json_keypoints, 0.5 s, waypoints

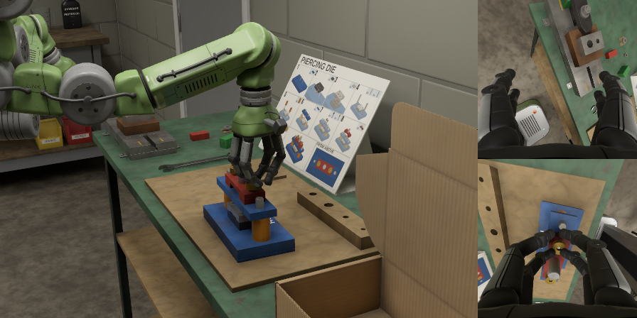R 491 -267 161, 0 1 -100, -99 -16 0, 5, tips 18 -11 147, 18 10 147, -18 11 147, -18 -11 147. L 288 521 166, 44 21 -87, 86 -38 34, 126, tips 18 74 147, 18 -74 147, -18 -74 147, -18 74 147. Base. Camera 14 -1324 616, 36 87 -34, 92 -40 -4
{"right": {"points": [491.1, -267.5, 280.6, 503.3, -264.8, 160.6, 478.5, -268.8, 160.7], "thumb": [18.4, -10.8, 146.8], "index": [18.4, 10.4, 146.8], "middle": [-18.4, 11.5, 146.6], "ring": [-18.4, -11.3, 147.3]}, "left": {"points": [234.3, 495.6, 270.6, 350.1, 493.1, 191.2, 224.9, 549.1, 141.0], "thumb": [18.4, 74.0, 146.6], "index": [18.4, -74.1, 146.5], "middle": [-18.4, -74.1, 146.5], "ring": [-18.4, 74.1, 146.5]}, "base": [0.0, 0.0, 0.000]}

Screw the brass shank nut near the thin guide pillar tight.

{"right": {"points": [503.4, -258.3, 276.8, 509.5, -247.3, 156.9, 497.4, -269.1, 156.8], "thumb": [18.4, -10.9, 146.8], "index": [18.4, 10.4, 147.2], "middle": [-18.4, 10.6, 146.6], "ring": [-18.4, -10.5, 146.7]}, "left": {"points": [233.5, 495.8, 270.5, 349.4, 493.2, 191.2, 224.1, 549.2, 140.9]}, "base": [-0.1, 0.0, 0.000]}
